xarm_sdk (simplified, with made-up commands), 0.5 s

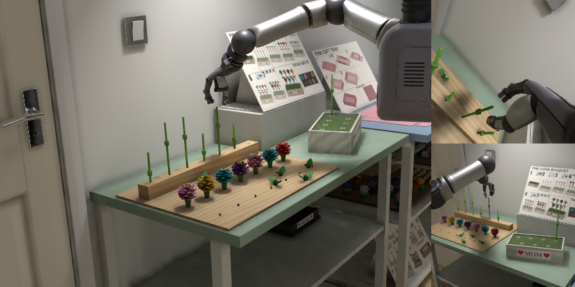R 614 -187 977, 0 -1 -100, 95 -30 0, 40, tips 13 13 104, 19 66 106, 5 65 105, -8 34 55. Base. Camera -15 1337 1311, 37 -89 -27, -93 -38 -5
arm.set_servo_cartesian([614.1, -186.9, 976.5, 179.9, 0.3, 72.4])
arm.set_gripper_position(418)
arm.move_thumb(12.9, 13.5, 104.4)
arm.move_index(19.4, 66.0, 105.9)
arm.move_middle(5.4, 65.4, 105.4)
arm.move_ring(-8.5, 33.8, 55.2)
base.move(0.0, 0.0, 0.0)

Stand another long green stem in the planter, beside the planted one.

arm.set_servo_cartesian([613.6, -186.7, 908.5, 180.1, 0.3, 72.1])
arm.set_gripper_position(220)
arm.move_thumb(12.9, 21.6, 104.4)
arm.move_index(19.4, 53.9, 105.7)
arm.move_middle(5.4, 55.3, 105.4)
arm.move_ring(-8.5, 33.8, 55.3)
base.move(0.0, -0.1, 0.0)
